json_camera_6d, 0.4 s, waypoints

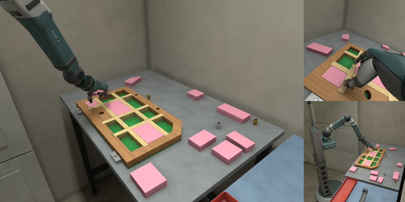R -257 -14 998, -21 65 73, 79 -33 52, 40, tips 15 9 125, 15 85 126, 6 43 74. Base. Camera 524, -5 -88 -48
{"arm": {"position": [-0.257, -0.014, 0.998], "rotation": [-0.582, -0.681, 0.443, 0.786, -0.332, 0.522], "gripper": 0.040, "thumb": [0.015, 0.009, 0.125], "index": [0.015, 0.085, 0.126], "middle": [0.006, 0.043, 0.074]}, "base": [0.000, 0.000, 0.000]}

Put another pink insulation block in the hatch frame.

{"arm": {"position": [-0.307, -0.078, 1.121], "rotation": [-0.658, -0.656, 0.369, 0.707, -0.371, 0.603], "gripper": 0.040, "thumb": [0.015, 0.009, 0.125], "index": [0.015, 0.085, 0.126], "middle": [0.006, 0.043, 0.074]}, "base": [0.000, 0.000, 0.000]}
